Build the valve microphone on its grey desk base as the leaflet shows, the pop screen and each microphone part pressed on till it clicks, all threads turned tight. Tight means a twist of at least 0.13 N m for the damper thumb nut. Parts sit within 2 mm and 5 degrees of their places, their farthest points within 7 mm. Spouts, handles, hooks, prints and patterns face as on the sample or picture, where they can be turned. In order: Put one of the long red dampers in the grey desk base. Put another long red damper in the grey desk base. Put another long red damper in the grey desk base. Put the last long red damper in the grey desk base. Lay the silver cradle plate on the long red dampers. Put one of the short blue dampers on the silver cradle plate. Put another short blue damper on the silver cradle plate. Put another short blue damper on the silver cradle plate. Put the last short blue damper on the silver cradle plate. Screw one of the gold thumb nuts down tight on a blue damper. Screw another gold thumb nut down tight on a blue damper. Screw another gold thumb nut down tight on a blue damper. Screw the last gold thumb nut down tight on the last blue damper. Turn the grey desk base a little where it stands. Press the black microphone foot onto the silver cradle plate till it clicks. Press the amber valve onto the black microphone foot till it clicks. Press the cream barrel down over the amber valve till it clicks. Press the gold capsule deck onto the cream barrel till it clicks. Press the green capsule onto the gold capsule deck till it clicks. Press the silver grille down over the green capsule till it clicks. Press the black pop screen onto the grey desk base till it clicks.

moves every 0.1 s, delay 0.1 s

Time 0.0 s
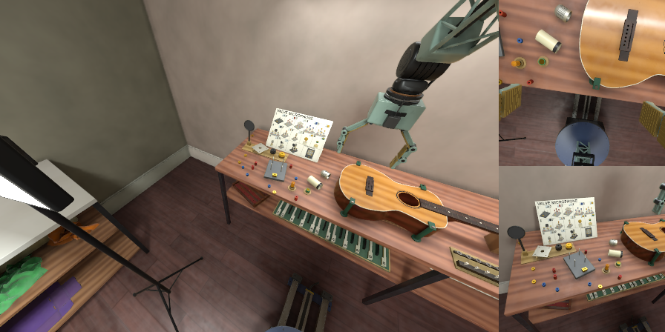C543 R613609377500600500586500449176e576459285 E530543

hold
B503500502
B510500509
B521500518
B532499528
B542498537
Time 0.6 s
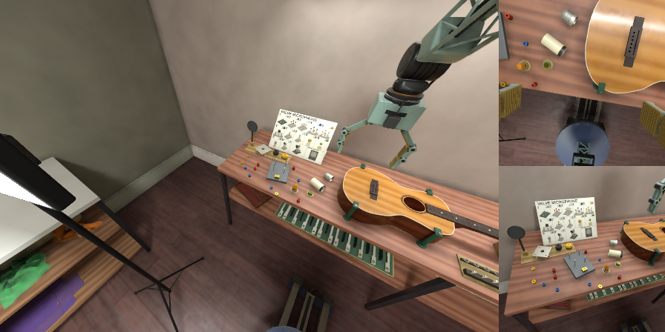C543 R613608377500600501586500449176e576459284 E530543

B550497544
B557495549
B562492554
B566490557
B567487559
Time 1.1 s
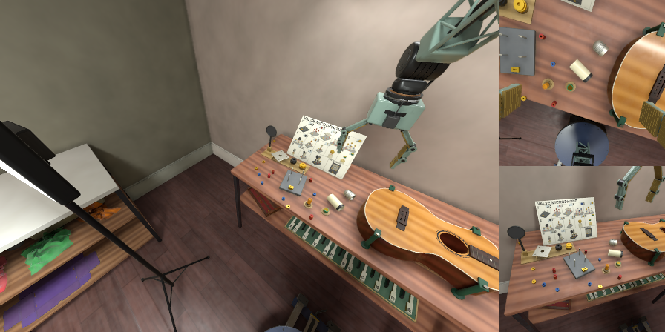C543 R613609377501600500586500449176e576459285 E530543

B566484558
B563481557
B558480553
B553480549
B545481542
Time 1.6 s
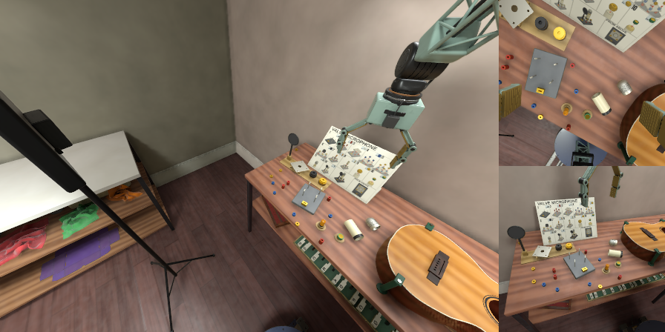C543 R613609377501600499586499449176e575459283 E530543

B536483535
B527487527
B514492518
B504497509
hold
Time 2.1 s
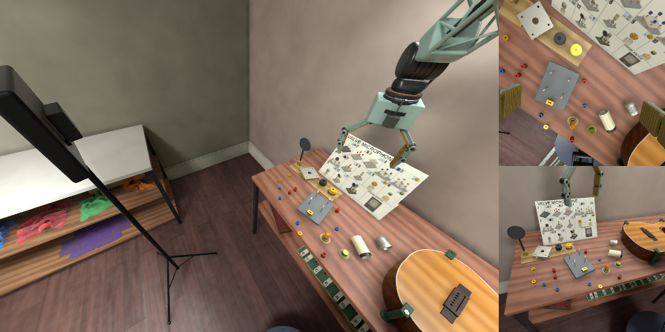C543 R613609377500600499586499449176e576459285 E530543

hold
hold
hold
hold
hold
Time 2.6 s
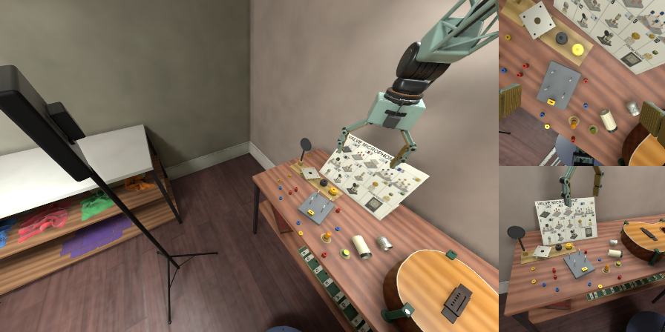C543 R613609377500600500586500449176e576459285 E530543

E494500
E473499
E441498
E409498
E391497
E392497
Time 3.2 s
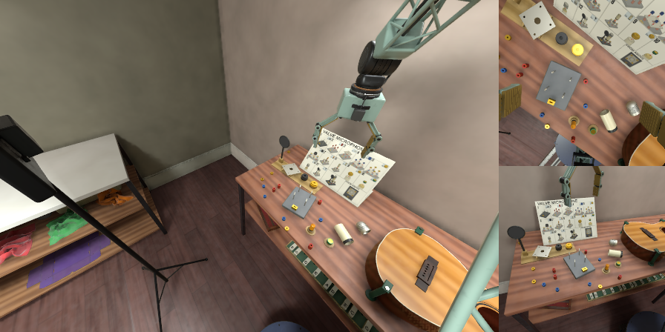C542 R584609396500600500594500466176e565459299 E519543

E415498
hold
hold
hold
hold
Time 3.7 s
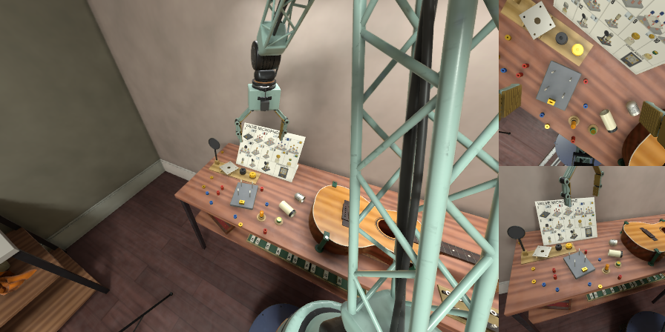C542 R510609417500600500600500506176e530459321 E496542

hold
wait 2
R500501500
R500505500e500505500
R500512500e500513500
R500520500e500520500
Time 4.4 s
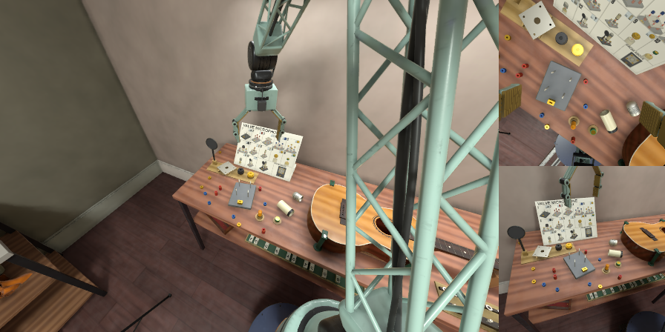C542 R509609417500600500600500507176e530459321 E495542

R500525500e500523501
R500528500e499524502
R500525500e500523501
R500523500e500522500
R500521499e500521499
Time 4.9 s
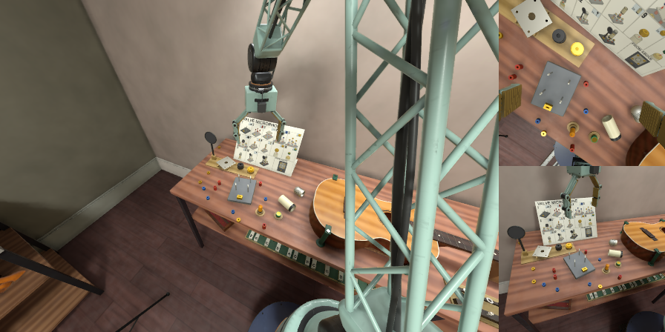C542 R509611417500600500600500507176e530459322 E495542

R500521500e500521499
R500521500e500521500
R500521500e500521500
R500521500e500521500
R500520500e500521499
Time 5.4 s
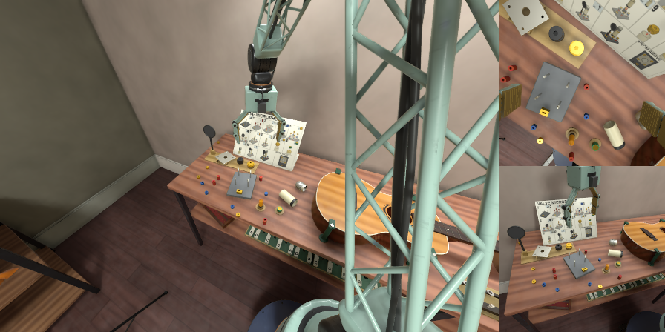C542 R509611417500600500600500507176e530459322 E495542

R500517500e501520497
R500511500e501516496
hold
hold
hold
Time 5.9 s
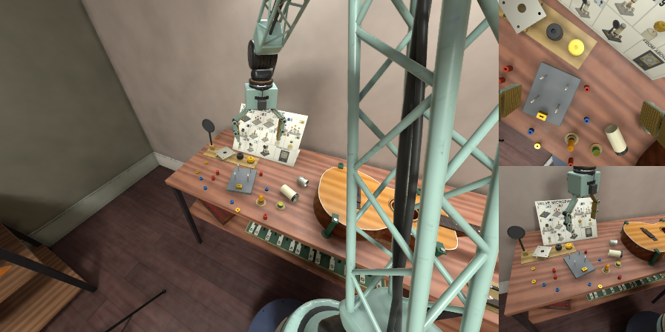C542 R509608417500600500600500507176e530459321 E495542

hold
hold
R501502499500493500460
R502503497500485500460
R504505495500473500460
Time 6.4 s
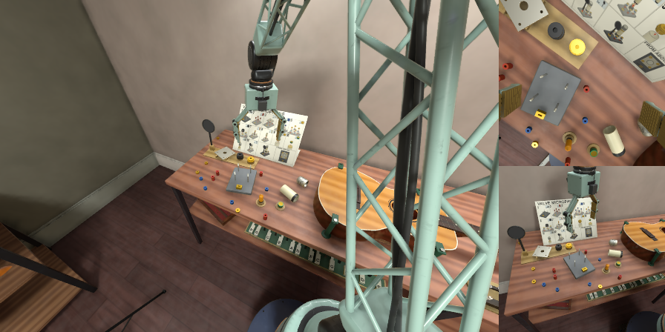C542 R509609417500600500599500513174e530459321 E495542

R505506494500464500460
R506508494500460500460
R506508493500459500460
R506511493500459500460
R506515493500459500460
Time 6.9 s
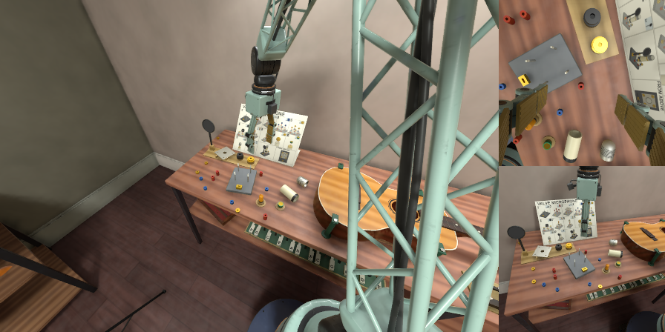C542 R512613414500600500569500572104e531459320 E495542

R505525494500463500460
R504536495500469499460
R503542497500479499464
R501543498500489500500
R501541499
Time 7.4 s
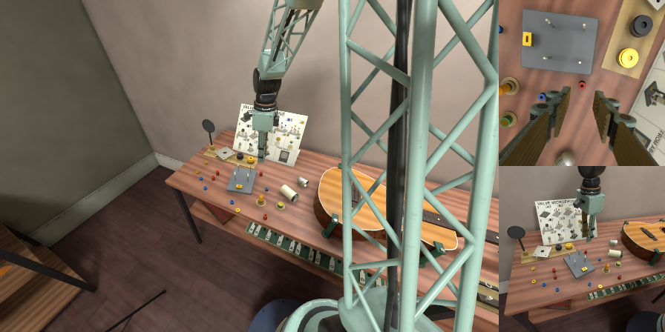C542 R514629411500600499522500598032e531462327 E495542

R500541500
R500533501
R500524500501500500500
R500513499
R500506500
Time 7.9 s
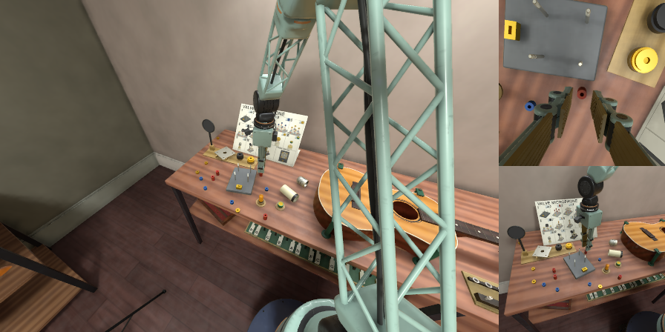C542 R514646411500600500520500598032e528470338 E495542

R500502500
hold
R500501500
hold
hold
hold
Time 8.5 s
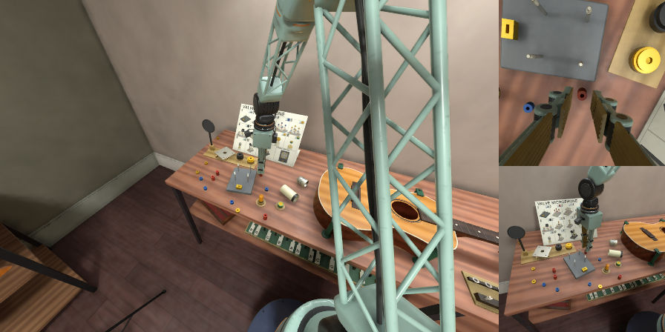C542 R514648411500600500520500598032e528471339 E495542

R500507500
R500514500
R500518500
R500516500
R500510500
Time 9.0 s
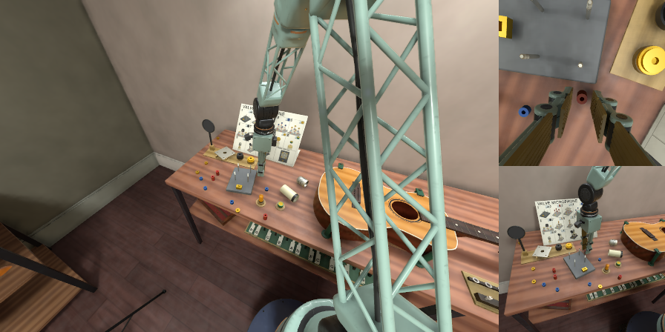C542 R514653411500600500520500598032e528473342 E495542

hold
hold
hold
R500500500500500500468
hold
hold
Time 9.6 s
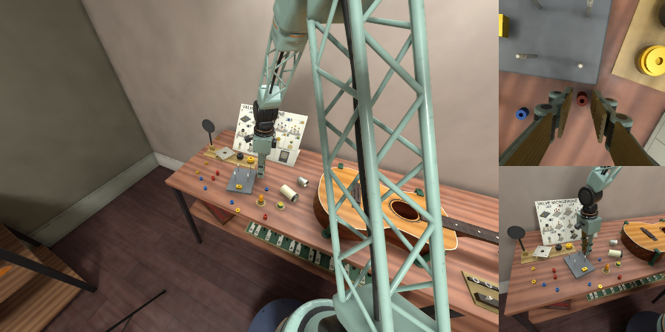C542 R514655411500600500520500598032e527474344 E495542

hold
hold
hold
hold
hold
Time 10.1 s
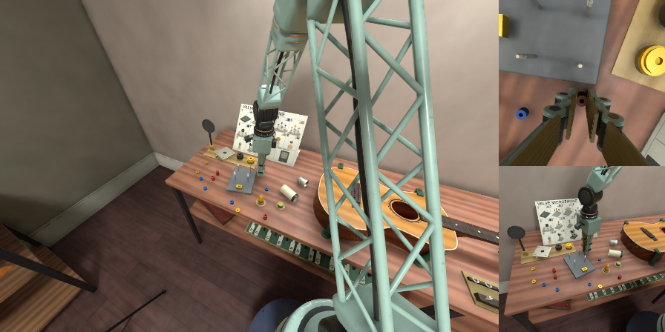C542 R514655411500600500520500598015e527474344 E495542

hold
hold
R500494500
R500485500
R499473500
R496465500
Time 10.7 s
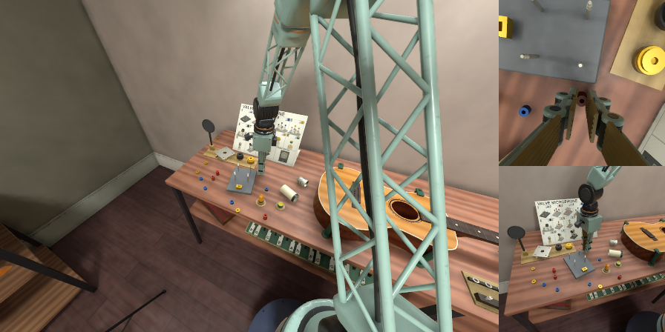C542 R514651411500600500520500598015e528473342 E495542

R487461500
R478462501
R471470501
R469479500
R477494501
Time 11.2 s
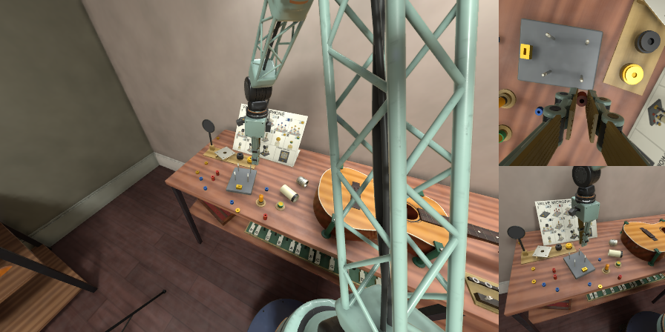C542 R503632411501600500520499598015e524465329 E495542

R488506501
R496509501
R499505500
R500502500
hold
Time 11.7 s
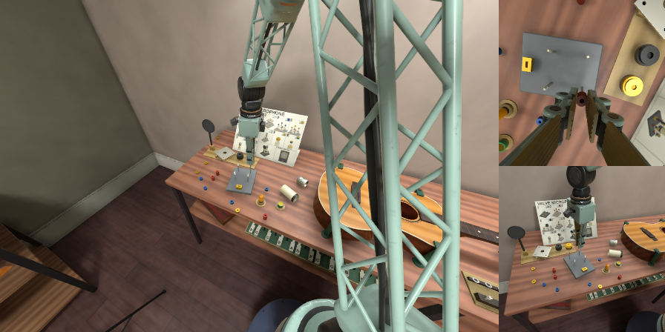C542 R499634411500600500520500598015e522466331 E495542

hold
hold
R500504500
R501509500
R500515500
R500519499
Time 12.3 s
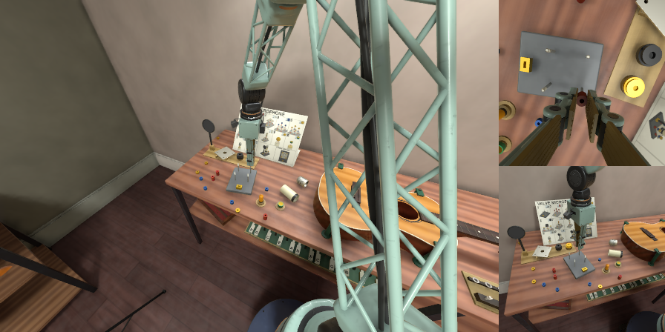C542 R500636411500600500520500598015e522467332 E495542

R500524500
R500527500
R500524500
R500517500
R500507500
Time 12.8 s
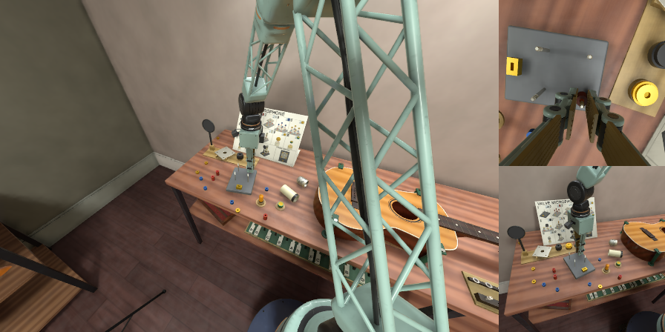C542 R500649411500600500520500598015e520473340 E495542

R500503500
hold
hold
R500500500500500500517
hold
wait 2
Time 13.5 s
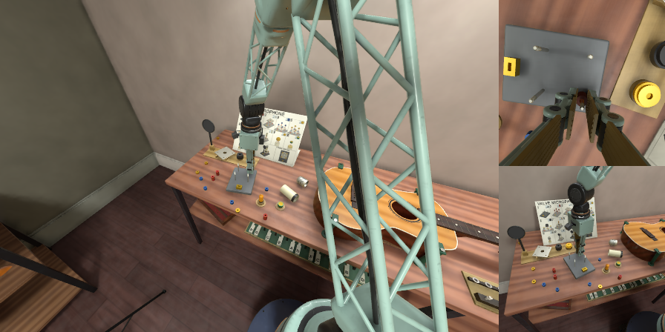C542 R500650411500600500520500598016e520473340 E495542

hold
hold
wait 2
R500492500
R500483500
R500469500
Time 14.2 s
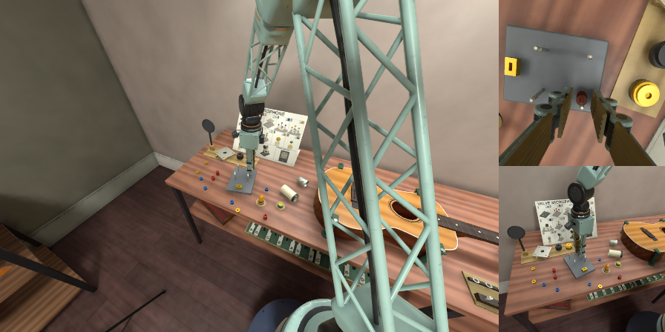C542 R500648411500600500520500598032e520472340 E495542

R497462500500499500500
R484465500500492500500
R468477501499484500500
R455491502499478499500
R450499502499476499500
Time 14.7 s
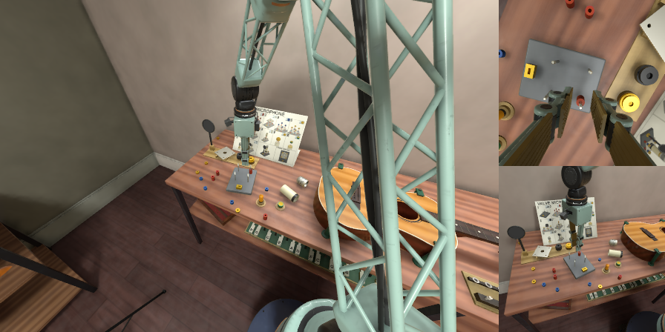C542 R491632412500600500505500600032e520466330 E495542

R447503502500475500500
R448504503500474501500
R451507502500475502500
R453514502500477502500
R461522501500481502500
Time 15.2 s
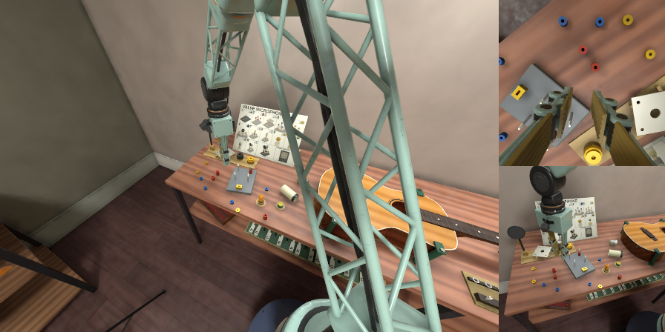C542 R465635413501600500461501592032e505472333 E495542

R471528501500486502500
R484527502501492502500
R494520501
R500512499
R501506500
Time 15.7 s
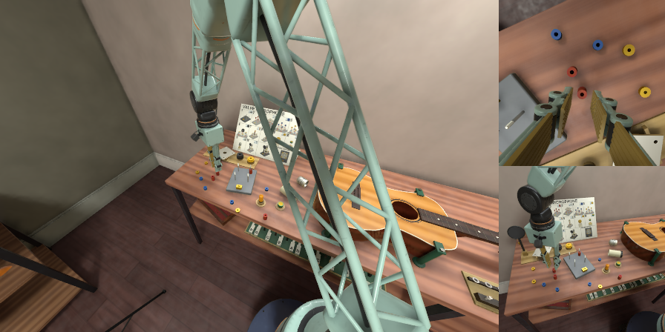C542 R454647414500600500445500584032e495480339 E495542

R500502500
hold
R500501500500500500500
hold
hold
R500508500
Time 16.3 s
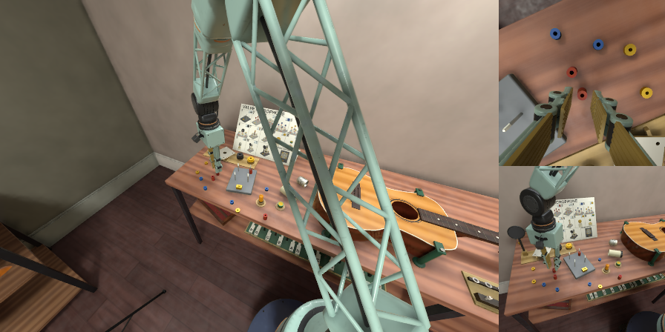C542 R454647414500600500445500584032e495480339 E495542

R499515501
R499520501
R500516500
R500510499
hold
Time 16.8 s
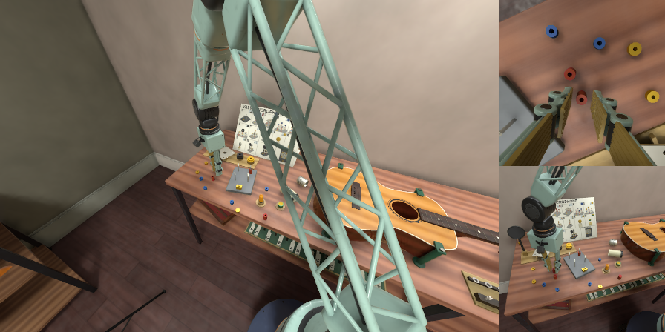C542 R454654414500600500445500584032e493484343 E495542

hold
R501500500
hold
hold
R499500500500500500468
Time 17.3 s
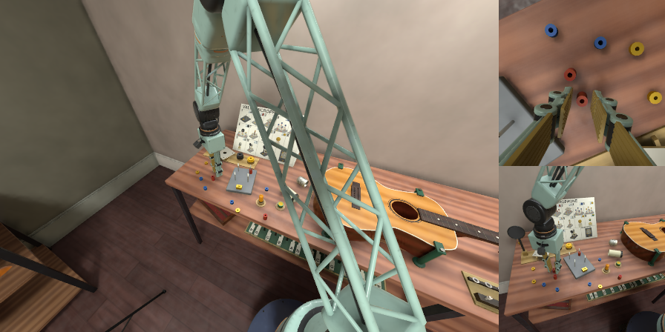C542 R454655414500600500445500584032e493484343 E495542

hold
R500500500
hold
hold
hold
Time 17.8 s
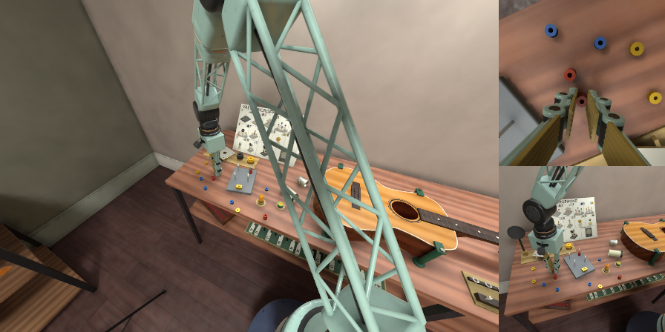C542 R454655414500600500445500584016e493484343 E495542

hold
hold
hold
hold
R500491500
R502481500
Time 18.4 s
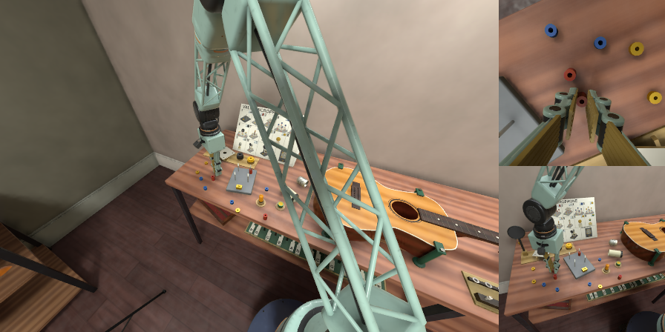C542 R454655414500600500445500584015e493484343 E495542

R514471501
R528468502
R540466502
R545467503
R546473503
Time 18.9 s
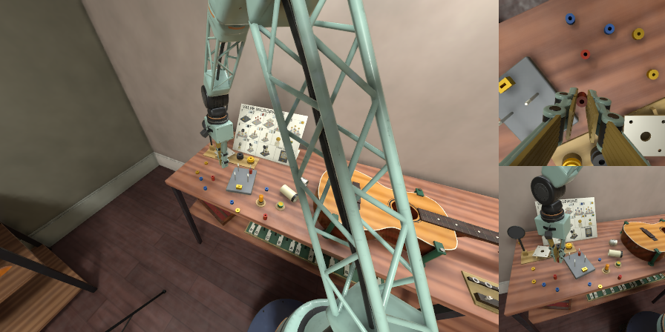C542 R466639414499600501445498584015e502475336 E495542

R543478503
R532491502
R519502501
R508509501
R502506501
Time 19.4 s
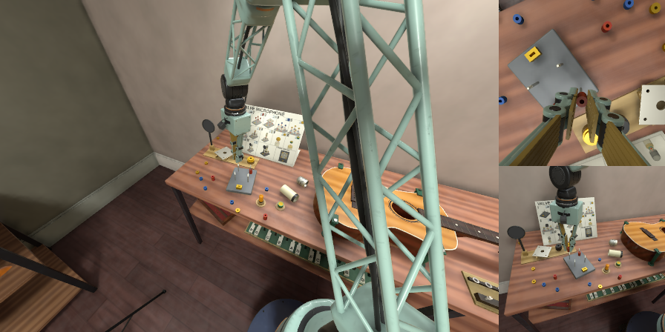C542 R483633415499600500445499584015e514469332 E495542

hold
R500501500
R500501500
hold
hold
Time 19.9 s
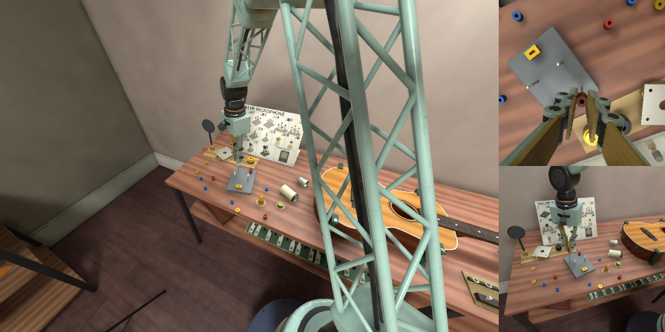C542 R483634415500600500445500584015e514470334 E495542

hold
R500504499
R500508499
R500514500
R500518500
R500525500
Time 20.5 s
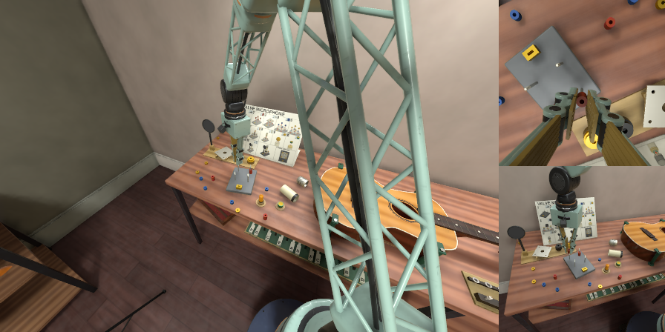C542 R483638415500600500445500584015e513472337 E495542

R500528500
R500524500
R500516500
R500508500
hold
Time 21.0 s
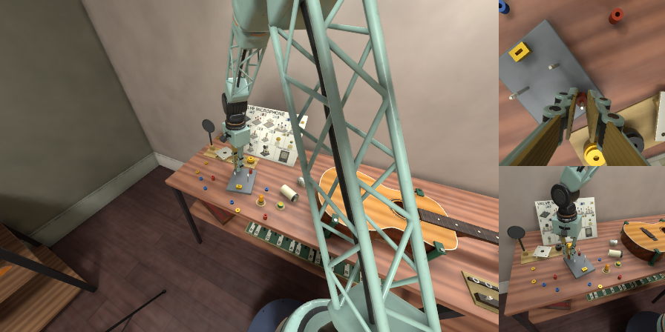C542 R483649415500600500445500584015e511476342 E495542

hold
hold
R500500500500500500516
hold
hold
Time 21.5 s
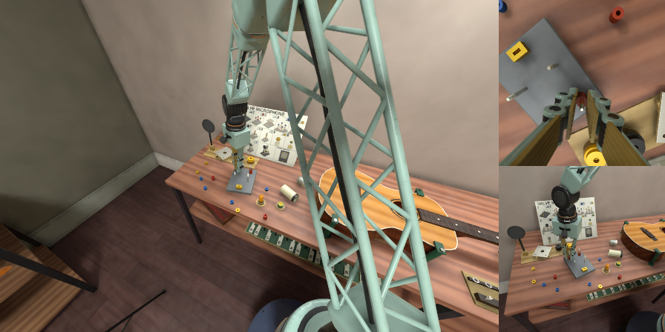C542 R483650415500600500445500584016e511477342 E495542

hold
hold
hold
R500490500
R500479500
R500463499
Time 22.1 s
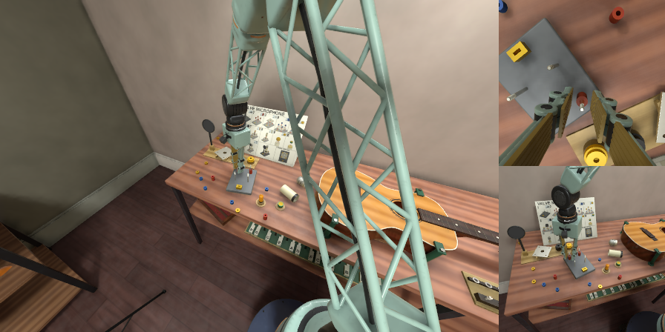C542 R483649415500600500445500584031e511476341 E495542

R495458498
R478471492
R458494486
R447512482
R447515481
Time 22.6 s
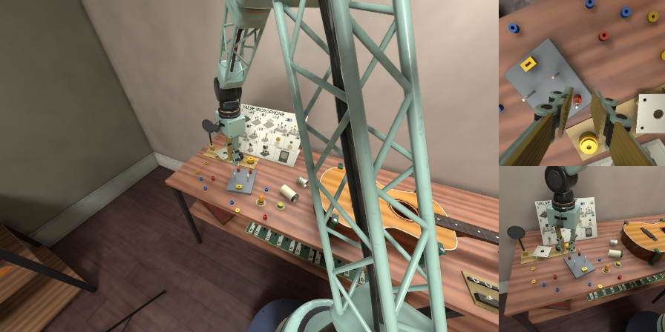C542 R475635412500600501445499584031e509470332 E495542

R451517483
R456520485
R469521490
R483518495
R494512498
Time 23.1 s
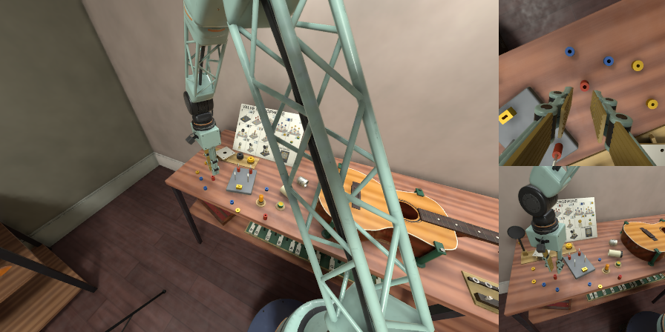C542 R451644404502600500445500584031e494476333 E495542

R498506499
R500502500
hold
hold
hold
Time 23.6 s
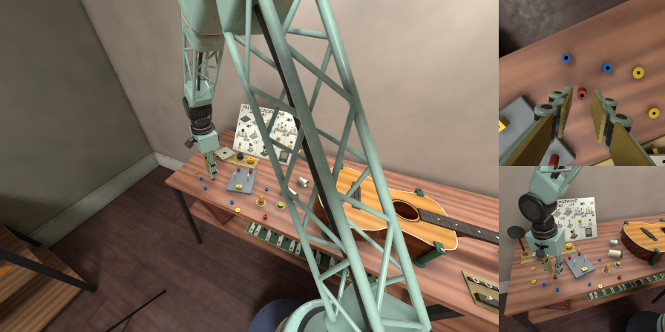C542 R450647404500600500445500584031e492477334 E495542

R500508500
R500516500
R500520500
R500517500
R500510500
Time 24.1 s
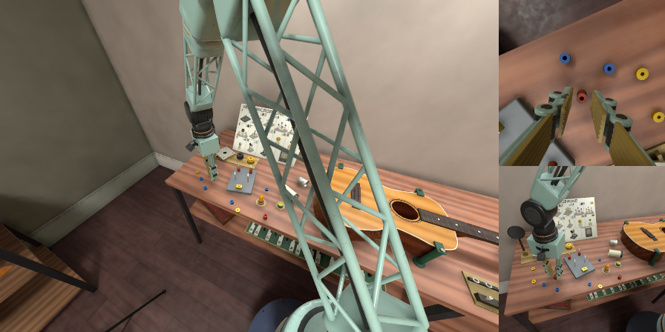C542 R450653404500600500445500584031e490481337 E495542

R500504500
hold
hold
R501500500500500500468
hold
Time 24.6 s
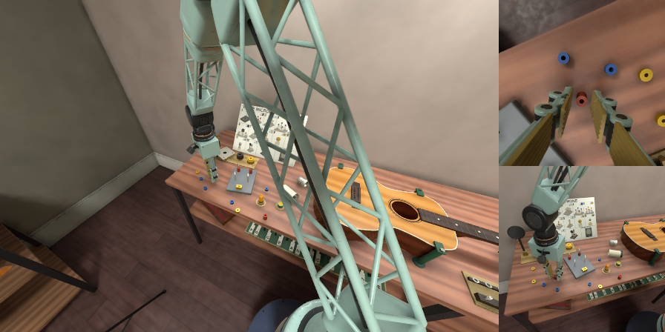C542 R450655404500600500445500584031e490481338 E495542

R500500500
hold
hold
hold
hold
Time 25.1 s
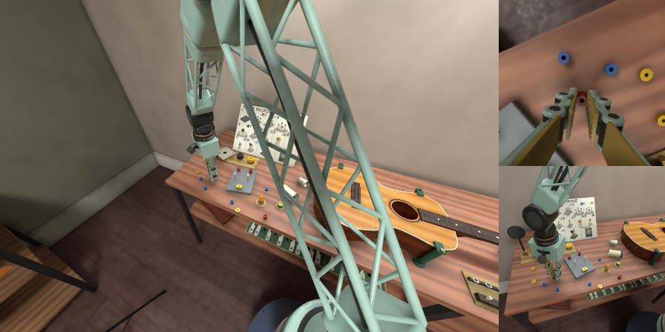C542 R450655404500600500445500584015e490481338 E495542

hold
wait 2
R500491500
R503481499
R516470497
R530467496
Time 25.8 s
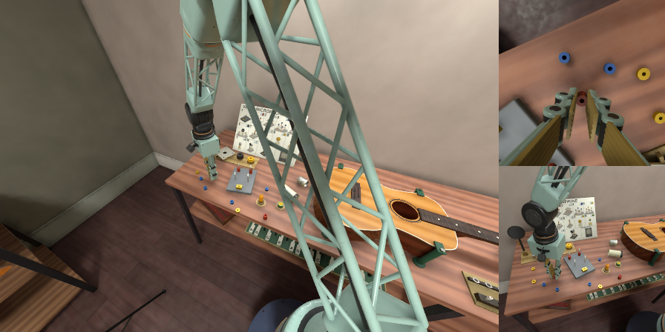C542 R451650404500600501445499584015e493477334 E495542

R541466494
R545468493
R547473493
R545478493
R533491495
